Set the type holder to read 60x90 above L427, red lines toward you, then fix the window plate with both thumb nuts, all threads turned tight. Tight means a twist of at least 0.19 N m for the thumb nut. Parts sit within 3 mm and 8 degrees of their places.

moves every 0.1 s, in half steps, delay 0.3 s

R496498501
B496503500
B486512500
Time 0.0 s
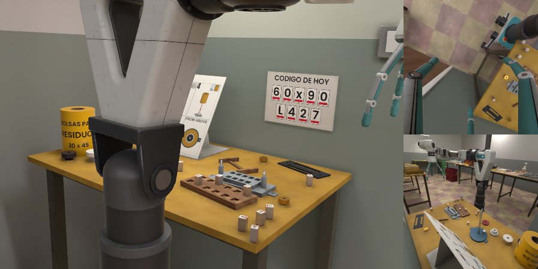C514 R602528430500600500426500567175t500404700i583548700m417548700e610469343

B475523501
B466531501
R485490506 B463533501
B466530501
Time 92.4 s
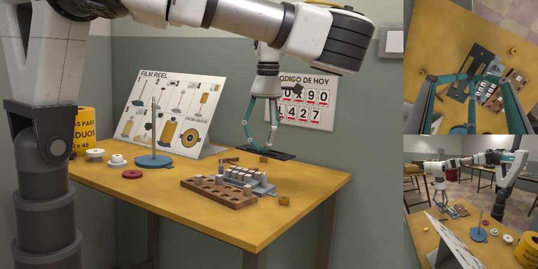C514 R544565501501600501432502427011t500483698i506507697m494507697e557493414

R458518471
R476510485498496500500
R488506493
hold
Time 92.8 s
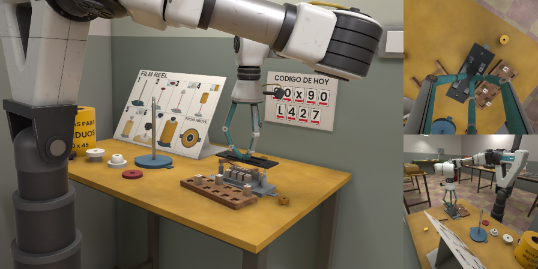C514 R531567492501600502437502422011t500483698i506507697m494507697e556494406

hold
hold
hold
hold
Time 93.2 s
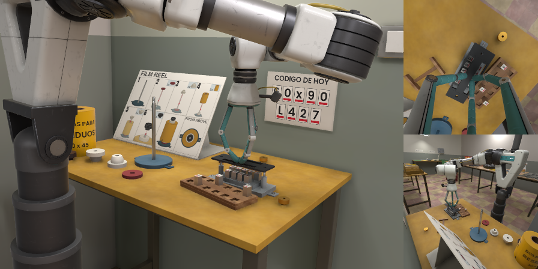C514 R529569490501600501438501421011t500483698i506507697m494507697e556495405

hold
R499498502
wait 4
R498498499
R496500499
R496502499
R496504499
R498506499
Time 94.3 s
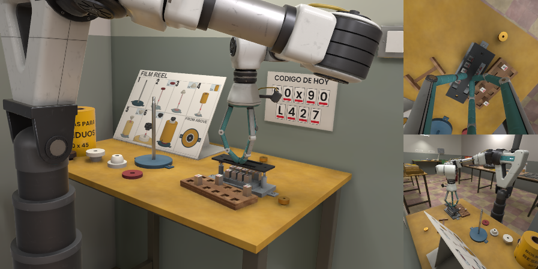C514 R530569490501600501438501421011t500483698i506507697m494507697e556495405

R498508500
R498510500
R498512500
R496514499
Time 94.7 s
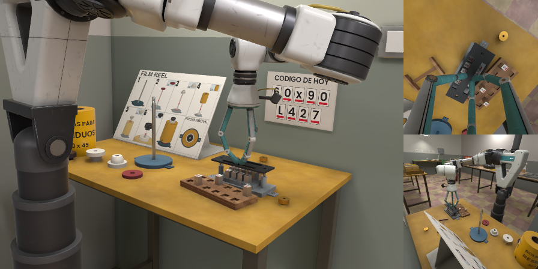C514 R530570490501600501438501421011t500483698i506507697m494507697e556496405

R496512499
R498510499
hold
R498502500
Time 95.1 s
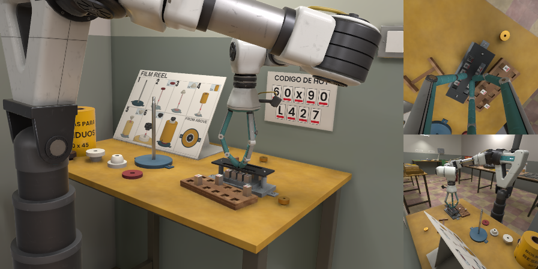C514 R530572490501600501438501421011t500483698i506507697m494507697e556497405

hold
hold
hold
Rt500506499i498496499m502495499
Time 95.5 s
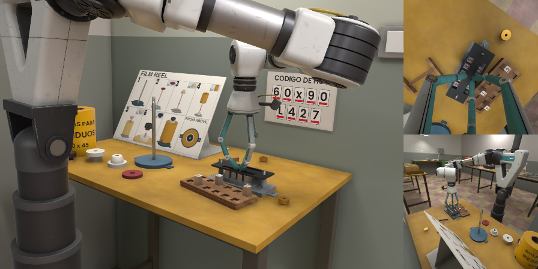C514 R530574490501600501438501421011t500483698i506507697m494507697e556497405

Rt500496500i509502501m491502501
R498490499t500485501i521509502m479509502
R498480500500498500500t500481501i523511502m476511502
R502464510500490500500t500487501i515508501e507480502
R506454523500478500500
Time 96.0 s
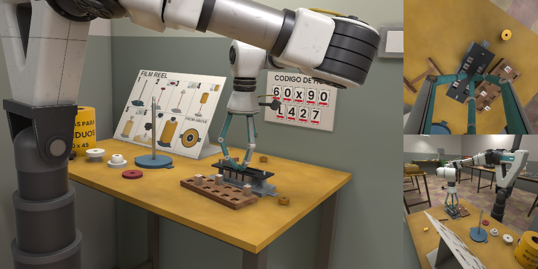C514 R530574490501600501438501421012t500483698i508507697m493507697e556497405

R515454546500454498500
R527464569500430498500
R539476598500402498500
R548488618500382500500
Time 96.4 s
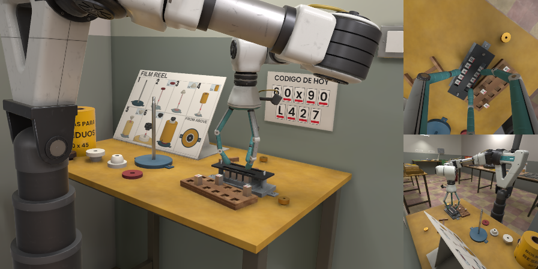C514 R530570492501600501442501419058t500464700i530517699m470517699e556495406

R553494631500368500500
R556496636500362498500
R557498638500360498500
R555496639501360498500
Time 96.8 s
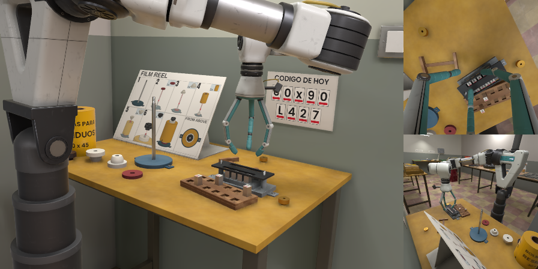C514 R536565505500600501486501401058t500464700i531518699m469518699e556492419

R554496633502364500500
R549498622502374500500
R541506599501394498500
R531516577501418498500
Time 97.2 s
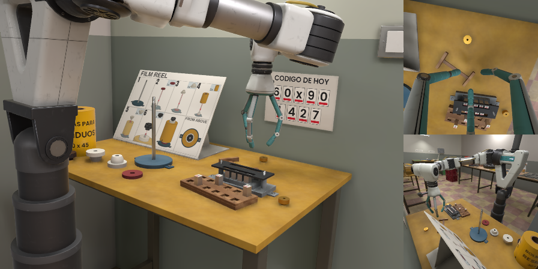C514 R546565528499600500559500420058t500464700i531518699m469518699e552490439

R520532549501446498500
R511546526501470498500
R502558510
R499558502
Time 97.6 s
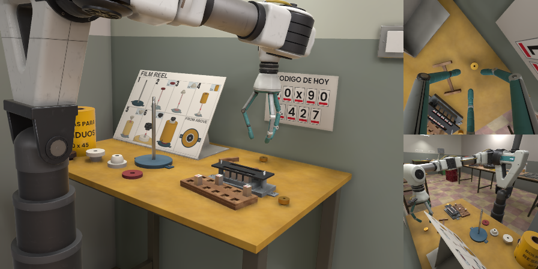C514 R553566546499600499595501470058t500464700i531518699m469518699e543488458

R498548499502498500500
R498532499
hold
hold
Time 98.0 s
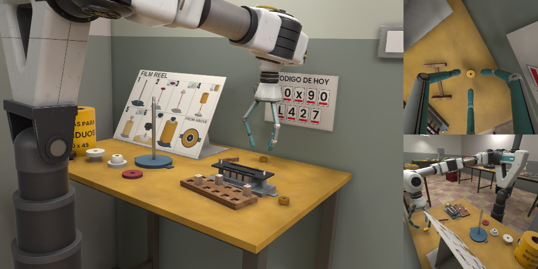C514 R555575549499600499598500483058t500464700i531518699m469518699e539491462

R496500501
hold
hold
R498498499
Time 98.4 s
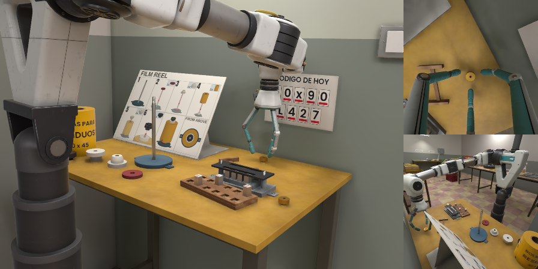C514 R555579549499600500599501483058t500464700i531518699m469518699e539493462

hold
hold
R497498497
hold
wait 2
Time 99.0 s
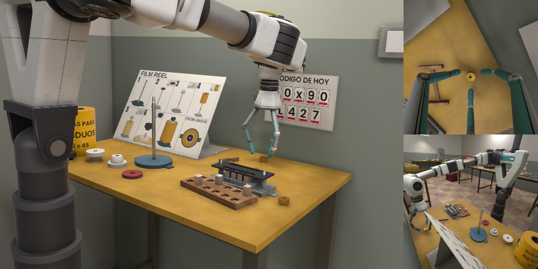C514 R555579549499600500599501483058t500464700i531518699m469518699e539493462

R498506499500502498500t500503500i498499500m502499500
R498514499500504498500t500509500i493496500m507496500
R496520499t500512500i490494500m510494500
R496520499t500513500i490494500m510494500
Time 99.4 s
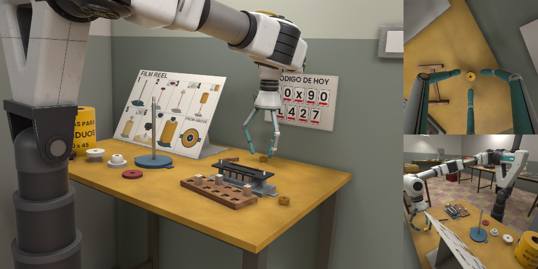C514 R555580549499600500599501483058t500464700i531518699m469518699e539493462

R496514499500502500500t500513500i490494500m510494500
R498510499t500506500i491495500m509495500
Rt500504500i496498500m504498500
Rt500504499i497499499
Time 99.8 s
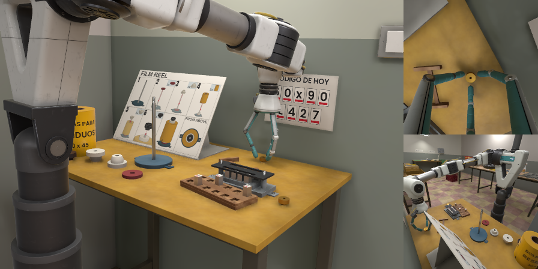C514 R555583549500600500598500482034t500478700i521512699m479512699e538495462

Rt500508497i493496497m508496497
Rt500512496i487492495m513492495
Ri486492495m514491494
hold
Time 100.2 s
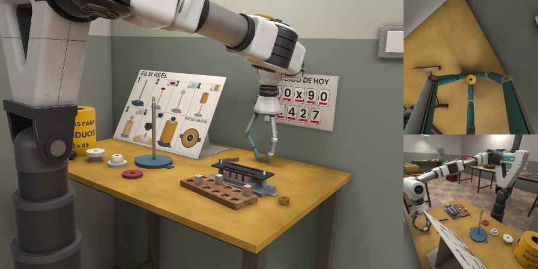C514 R555584549500600500598500481023t500484700i516509700m484509700e538495462

R498494499
R496488501
R496474501
R496456501
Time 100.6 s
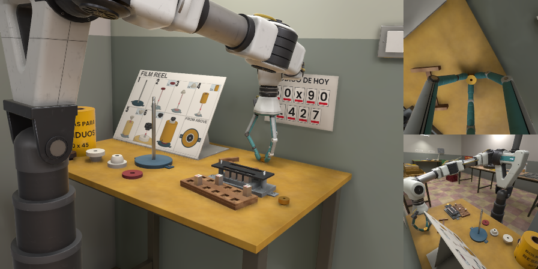C514 R555584549500600500598500481021t500485699i515509699m485509699e538495462

R495436497500498500500
R494420493500494500500
R483418482500482500500
R470424464500466500500
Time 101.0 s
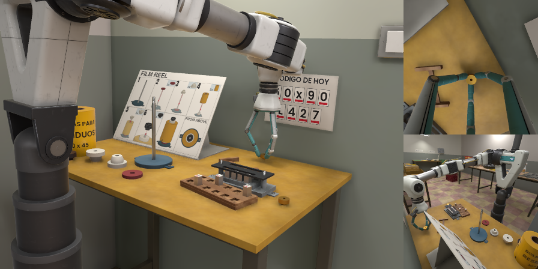C514 R555580549500600500598500481021t500485699i515509699m484509699e538494462

R450440440500442500500
R431458414498418500500
R414474394499398502500
R402486380499384502500
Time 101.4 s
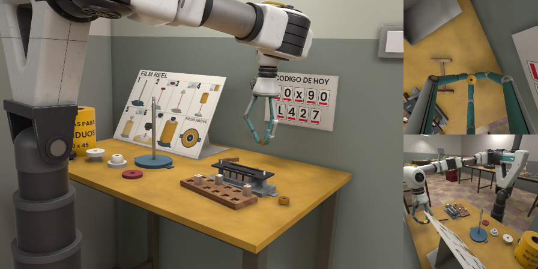C514 R552568546500600500600500493021t500485699i515509699m484509699e543489458

R396494373499376504500
R396498369499374504500
R399500375497380505500
R408500387497390503500
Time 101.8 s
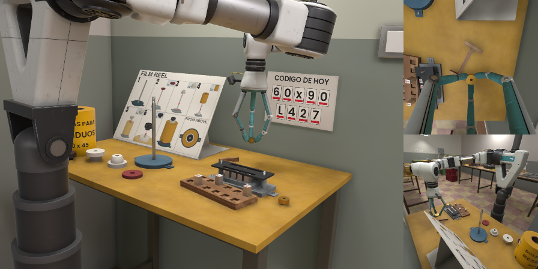C514 R539564529500600501588500548021t500485699i515509699m484509699e551487443

R424506408499408502500
R441516430499430502500
R460522454499454502500
R475522475
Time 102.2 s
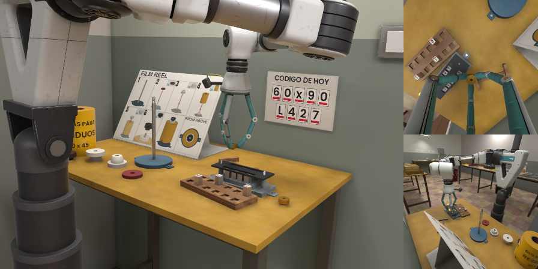C514 R523564509499600500540501592021t500485699i515509699m484509699e556487428

R489516490499490502500
hold
hold
hold
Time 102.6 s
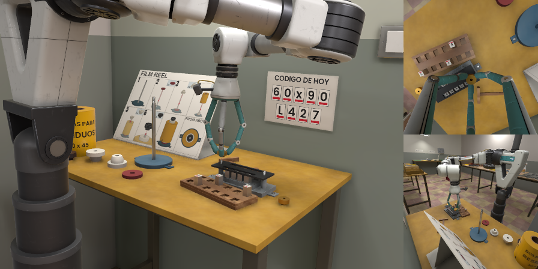C514 R517567502498600499515501599021t500485699i515509699m484509699e556488422

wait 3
R496498501
Rt500510497i486494495m513490495
R497498503
hold
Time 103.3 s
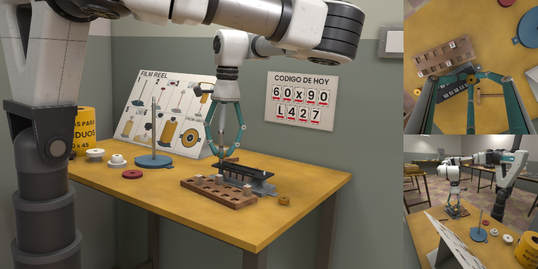C514 R517568501497600499514502599021t500485699i515509699m484509699e556489422

Ri488492496m514492495
Rt500506498i493494497m511495496
hold
R498498499500500498500m511494496
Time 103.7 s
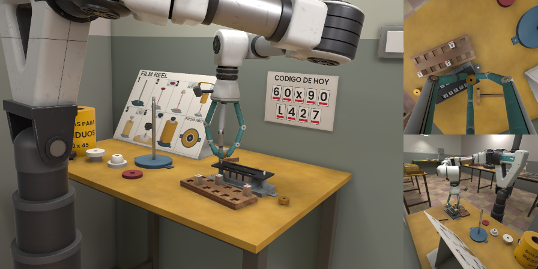C514 R517568502497600499514502599021t500485699i514510699m483508699e556489422

R496500501499500496500i492496497
R497502503497500495500
R497504503
R497504503
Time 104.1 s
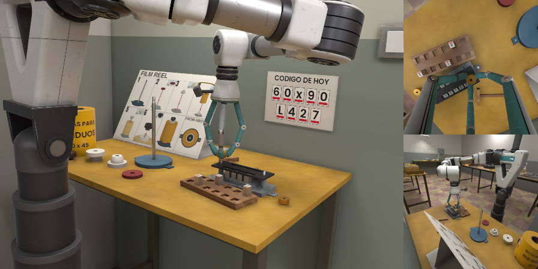C514 R517568502498600499514502599021t500485699i515509699m484509699e556489423

R496506501
R496508501
R498508500
R498508500
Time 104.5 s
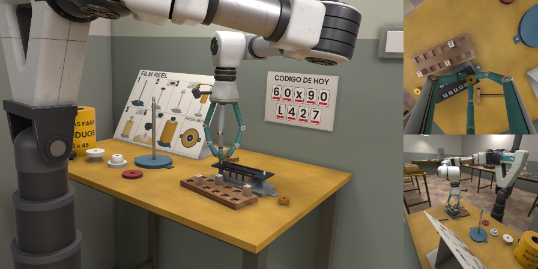C514 R517569502499600497514503599021t500485699i515509699m484509699e556489424

hold
hold
Rt499508498i492495498m512494496
hold
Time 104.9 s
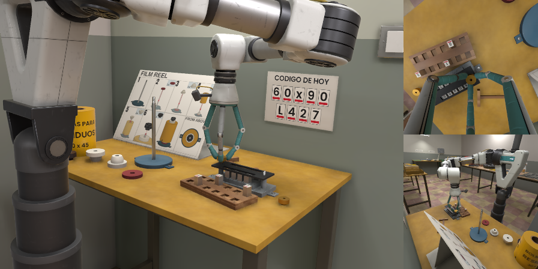C514 R517571502499600497514503599021t500485699i515509699m484508699e556490425

hold
R496498501500532500500
R496498501500566500500
R496498501500604500500
R496498501500628500500i491496497
R497498503500642498500t499510497i489495496m513492495
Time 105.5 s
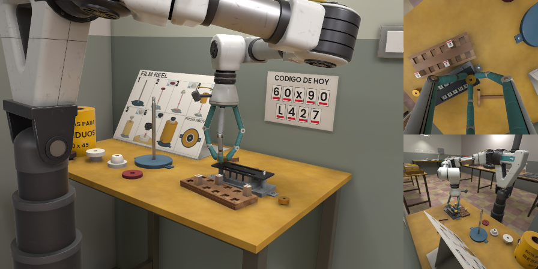C514 R517571502499600497518503598021t500484699i515508699m484508699e556490425

R497498503500648498500t499511496i487494495m515491494
R499498502500650498500t499511497
R499498502500652500500t499509498i491495497m512492496
R499498502502652500500t499510497i489494496m514492494
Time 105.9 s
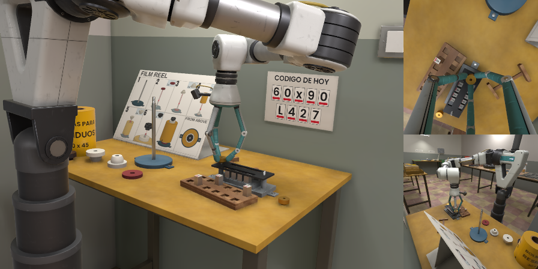C514 R517571502498600498573503568021t500485699i515508699m484509699e555493423

R499498502502652500500t499508497i491495497m512492495e498512484
R498498500500652500500t499510497i489495497m514491495
R500498500500652500500t499510497i489494496m515490494
R500498500500652500500t499509497m515491494
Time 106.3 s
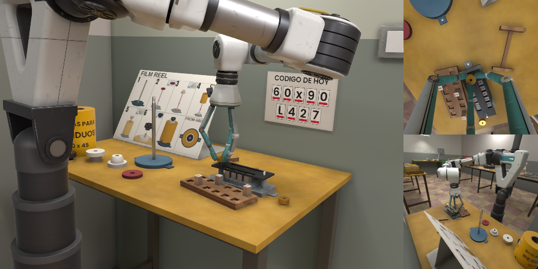C514 R517571503497600500599503490021t500485699i514508699m484509699e555496422

R500498500500650500500t499509497
R500498500500650500500t499506498i493496497m510493496
R498498499500652500500t499507498i491495497m512492496
R498498499500652498500t499507498m513491495
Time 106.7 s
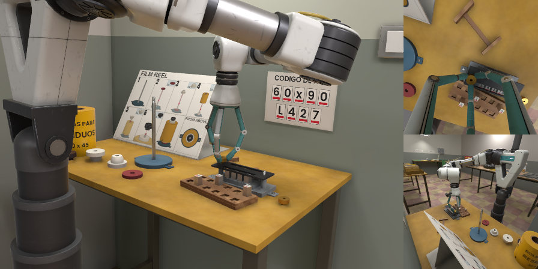C514 R517571503498600502558503418021t500486699i514509699m484509699e554498420

R498498499500652498500i491496497m512491495
R498498499500652500500t499506498i492496498m511492496
R498498499500652500500
R498498499500652500500e492522502
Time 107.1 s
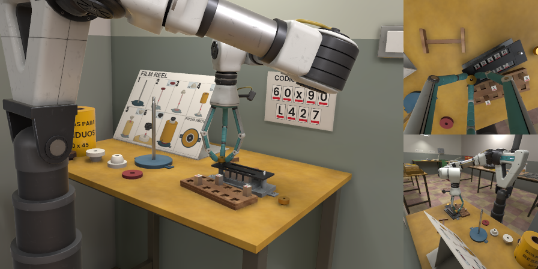C514 R518571503500600503477503403021t500485699i515509699m484510699e553502420

R496498499500652500500
R496498499500652500500
R496498499500650500500
R496498499500650500500
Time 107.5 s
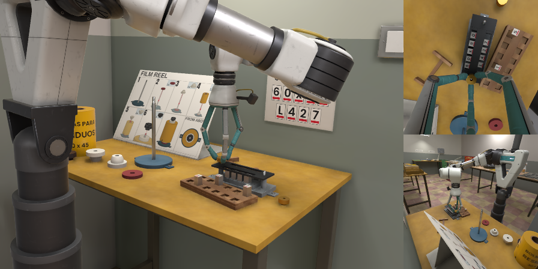C514 R518571502502600502412503453021t500485699i516509699m485510699e552506420

R496498499500648500500i491498497m511491496
R496500499500636500500
R496498501500618500500
R496498501500580500500
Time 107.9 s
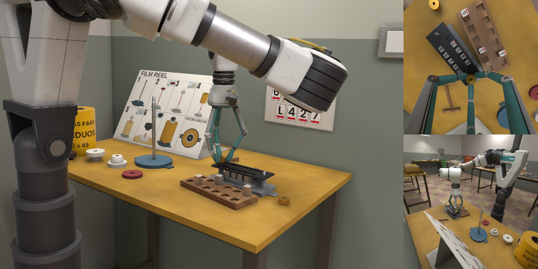C514 R518571502502600500406502535021t500485699i516508699m485509699e550510421

hold
hold
hold
hold
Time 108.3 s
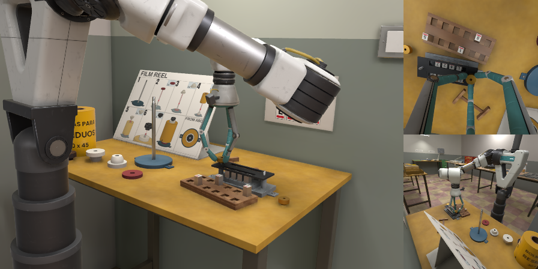C514 R517571502501600498450502586021t500484699i515509699m484508699e547515422

hold
R498498500500468500500t500504499i496499499m505496498
R498498500499432502500t500501500i500500501m500500501
R498498500499392502500t500499500i501500500m499501500
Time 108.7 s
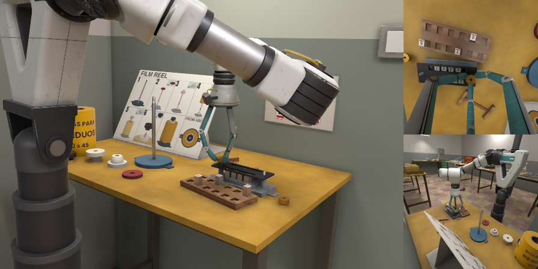C514 R517571502501600498456502590021t500484699i515509699m484508699e547516422

R498500500499368502500t500499500i502500500
R496498501501352504500t500498499i502501499m499502499
R496498499501346504500t500498500i503502500m498502500
R498498499501344504500t500497500i502501500m498502500
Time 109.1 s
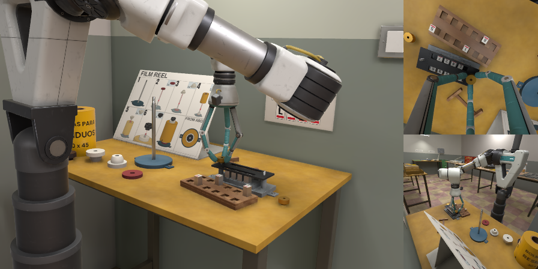C514 R518572502501600498425502566024t500482700i516509699m483509699e548514422

R498498499499344502500m499500500
R498498500500344502500
R496498501499344502500t500498500
R498498500500344502500i501501500m500501500
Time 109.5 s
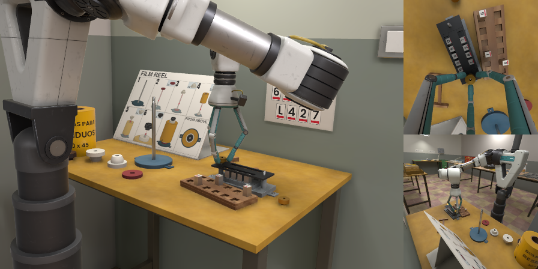C514 R517572502500600499401500486030t500479699i519511699m481511699e550509421

R498498500500344502500
R498498500500344502500
R498498499500344502500
R498498499499344502500
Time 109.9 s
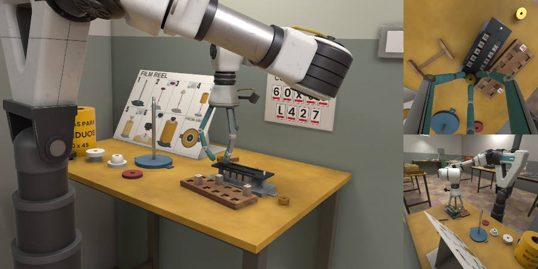C514 R517572502500600499447499415032t500477699i520511699m481511699e552504422

R498498499499344502500
R498498500500344502500
R498498500500344502500e508472498
R498498500500344502500
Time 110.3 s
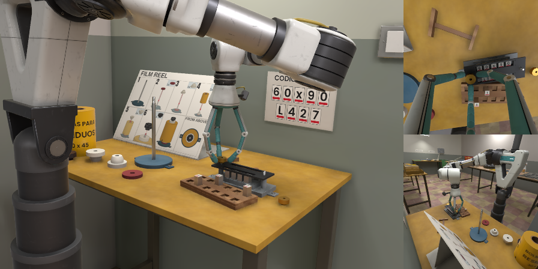C514 R517572502500600498532498405033t500477699i520511699m481511699e553500422

R498498500500344502500
R498498500500344502500
R498498499500344502500
R498498499500344500500
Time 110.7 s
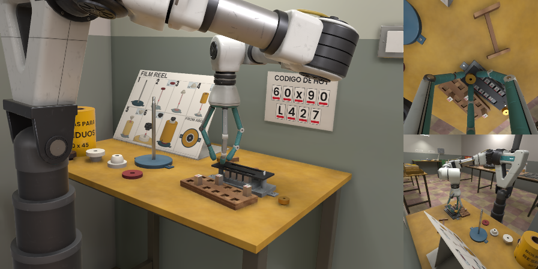C514 R518572502500600499593499464033t500477699i520511699m481511699e554496423

R496498501500344500500
R496498501500344500500
R496498501500346500500
R498498500500358500500
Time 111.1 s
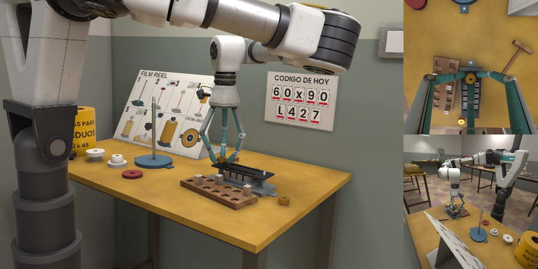C514 R518572502501600499587500549033t500477699i520511699m481511699e555493423

R498498499500380500500
R498498499500420500500
R498498499500456500500
hold
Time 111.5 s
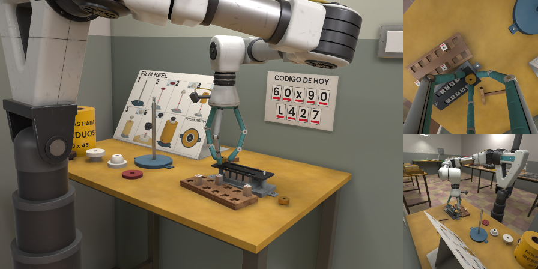C514 R518572502501600500522500597033t500477699i520511699m481511699e556490423

hold
hold
hold
R496496501t500505500i497498500m503498500
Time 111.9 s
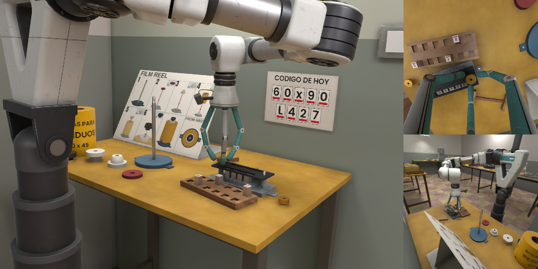C514 R518572502501600500496500600033t500477699i520511699m481511699e556489423

R496496501500502500500
R496496501500508500500t500505500i497498501m503498501
R496498501500516500500t500501500i497498501m503498501
R496498501500538500500i496498500m504498500
R496498501500562500500t500504499i497498499m503498499
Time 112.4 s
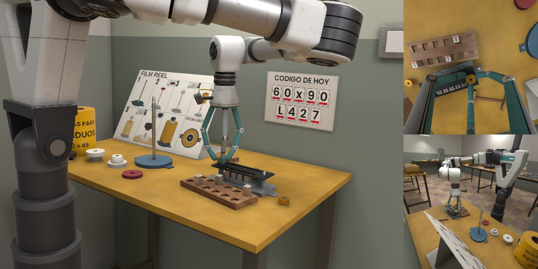C514 R518572502501600500496500600026t500481700i517510699m483510699e556489423

R498498500500596500500t500508498i492496497m507495497
R498498500500624500500t500512496i487495495m512492495
R498498500500644500500i486495495m513490494e499512494
R498498500500652500500m512490495
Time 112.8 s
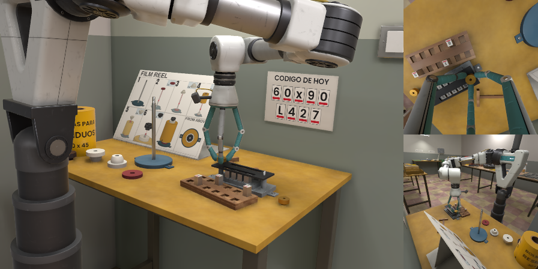C514 R517572502500600500520500598023t500482700i516507700m485510700e556490423

R498496500500656500500i486496495
R498496500500656500500
R498498500500656500500
R498498500500656500500
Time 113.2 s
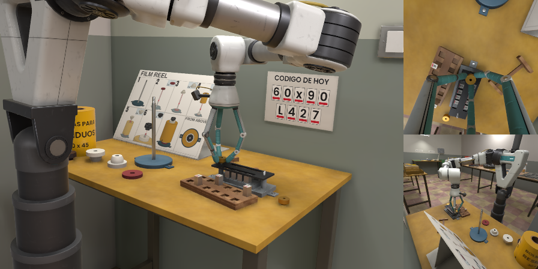C514 R517572502500600500583500555021t500484699i515507699m486509699e555492423

R498496499500656500500
R498498499500656498500i486497496m512489495
R498496499500656498500
R496498499500656498500
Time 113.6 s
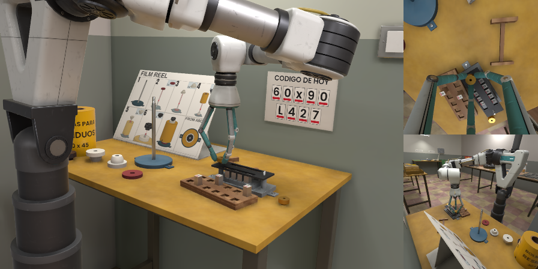C514 R517572502499600500596501471020t500484699i515507699m485509699e555495422

R496496499500656500500
R496498499500656500500e496518493
R496498499500656500500
R496498499500656500500
